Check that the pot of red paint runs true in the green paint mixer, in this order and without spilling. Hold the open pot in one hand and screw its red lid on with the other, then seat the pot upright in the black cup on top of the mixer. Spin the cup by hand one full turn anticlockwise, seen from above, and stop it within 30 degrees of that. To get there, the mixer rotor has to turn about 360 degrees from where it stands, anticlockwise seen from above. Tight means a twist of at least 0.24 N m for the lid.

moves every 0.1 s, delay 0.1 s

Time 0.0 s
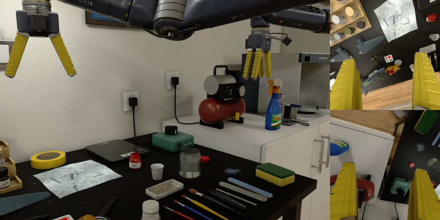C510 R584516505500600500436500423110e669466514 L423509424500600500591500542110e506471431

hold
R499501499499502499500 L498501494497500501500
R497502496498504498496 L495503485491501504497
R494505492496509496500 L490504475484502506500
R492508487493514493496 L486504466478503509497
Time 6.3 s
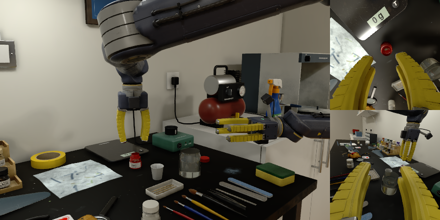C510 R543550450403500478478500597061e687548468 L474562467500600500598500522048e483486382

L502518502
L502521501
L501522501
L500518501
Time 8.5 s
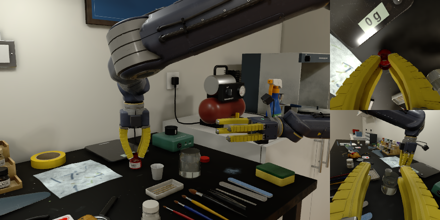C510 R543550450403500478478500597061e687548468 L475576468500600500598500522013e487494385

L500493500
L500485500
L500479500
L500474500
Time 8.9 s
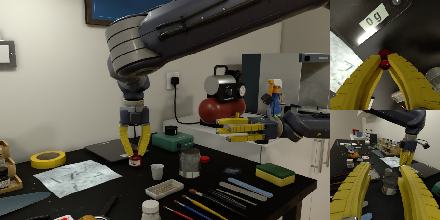C510 R543550450403500478478500597061e687548468 L475573468500600501598500522013e486492384

L503471499
L507473496
L513477493
L520482489
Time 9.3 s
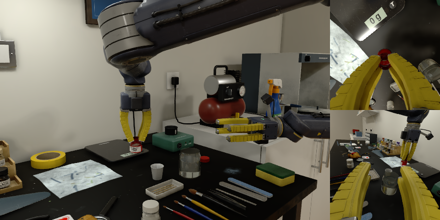C510 R543550450403500478478500597061e687548468 L476561467500600501598500522013e483486382

L525485486
L529488484
L530490484
R499500500 L531490484
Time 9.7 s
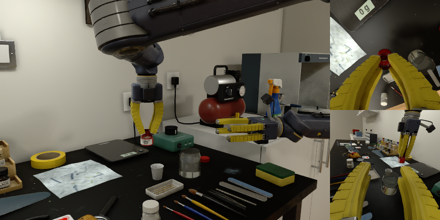C510 R543550450403500478478500597061e687548468 L487554461499600501598501522013e481482375

R497500500 L531490483
R494500499 L531490483
R490500497 L531490484
R485500496 L531489484
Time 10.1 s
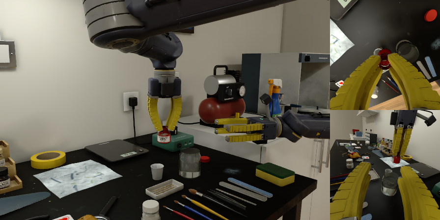C510 R542550450403500478478500597061e686548468 L500550454499600501598500522013e480480370

R482500496 L530490483
R483500497 L527491485
R485501497 L523493489
R490501498 L516495492
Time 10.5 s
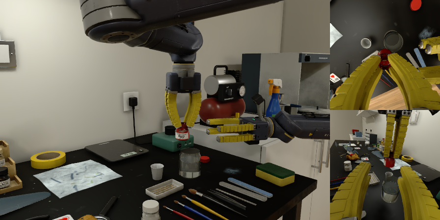C510 R535550448403500477477500597061e678548467 L512546448499600501598500522013e479477368

R494501499 L510497495
R497500500 L504498498
hold
L500500500
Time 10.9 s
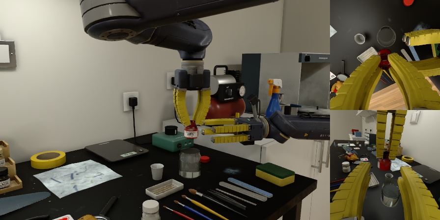C510 R531550448403500478478500597061e675548466 L518544445500600500598500522013e479477368

hold
hold
R497500500
R494500499
R489500497
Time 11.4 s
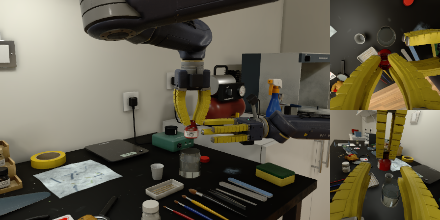C510 R531550447403500478478500597061e675548466 L518544445500600500598500522013e479477368

R485500496
R481500496
R479501495
R480501495
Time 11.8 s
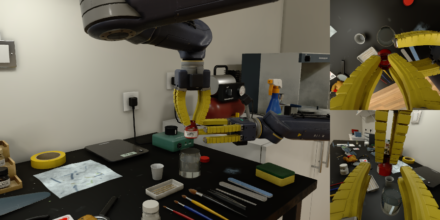C510 R525550446403500477477500597061e668548463 L518544445500600500598500522013e479477368

R483500496
R488500498
R493501499
R497501500
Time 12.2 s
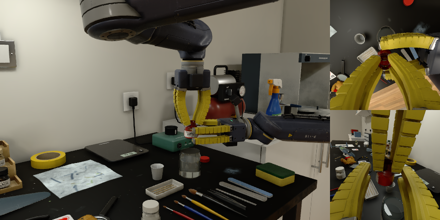C510 R517550444403500477477500597061e661548458 L518544445500600500598500522013e479477368

hold
hold
R500500500500500500460
R500500500500500500460
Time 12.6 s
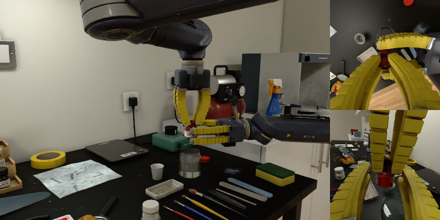C510 R516550444403500478478500597061e660548458 L518544445500600500598500522013e479477368

R500500500500500500460
R500500500500500500460
R500500500500500500460
R500500500500500500463
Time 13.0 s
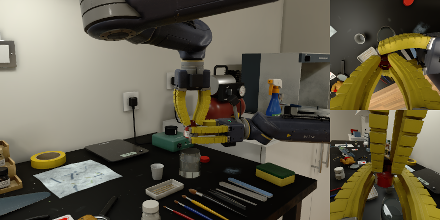C510 R516550444403500478478500597036e660548458 L518544445500600500598500522013e479477368

hold
hold
hold
hold
L500501500500499500538
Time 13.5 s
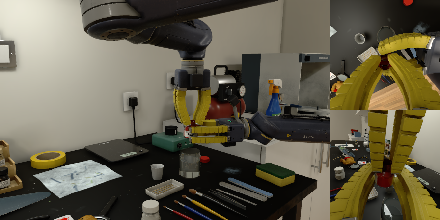C510 R516550444403500477477500597034e660548458 L518543445500600500598500522013e479476368

hold
hold
hold
hold
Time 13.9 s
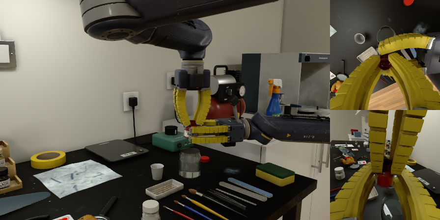C510 R516550444403500478478500597034e660548458 L518544445500600500597500522021e479477368

hold
hold
R500500500
L500497500
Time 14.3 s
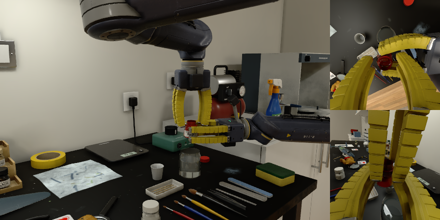C510 R516550444403500478478500597034e660548458 L518544445500600500597500522049e479477368

L500493500
L501489502500499500500
L503485506500497500500
L507484515500493500500
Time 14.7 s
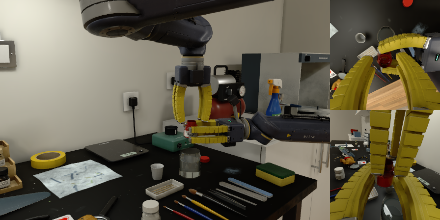C510 R516550444403500478478500597034e660548458 L519540445500600500597500524049e479475368

L511487525499487500500
L515493534499482500500
L518499541500478500500
L519506543500476500500
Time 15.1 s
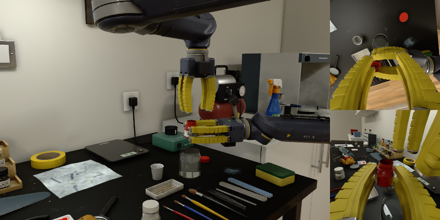C510 R516550444403500478478500597034e660548458 L524536457500600500590500544049e480473381

L517514539500476500500
L515524533501475500500
L512534526501475500500
L509542521501476501500
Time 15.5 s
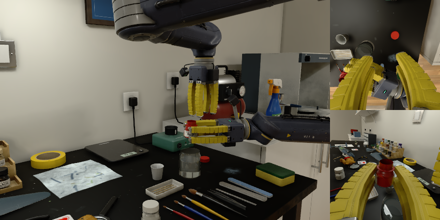C510 R516550444403500478478500597034e660548458 L531544474500600499567500575049e486475399

L508547518501476501500
L507546515501477500500
L506542513501480500500
L504532509501484500500
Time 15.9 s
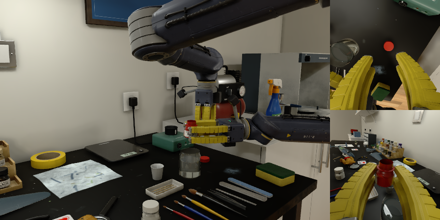C510 R516550444403500478478500597034e660548458 L534561481500600499540501592049e493485408

L503522506501489500500
L501512503502495500500
L500505500501498500500
L500501499
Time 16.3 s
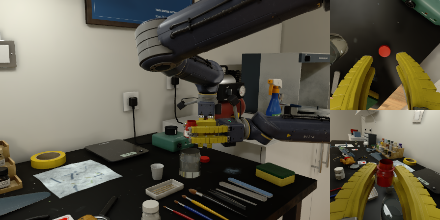C510 R516550444403500478478500597034e660548458 L535571484500600500523500597049e496491410

L500500500
hold
L500502500
L499505500
L499509500
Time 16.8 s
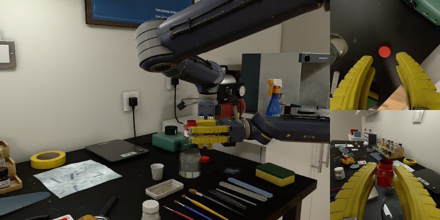C510 R516550444403500478478500597034e660548458 L535572484500600500523500597049e497491410

L499513500
L499518500
L498521500
L499519500
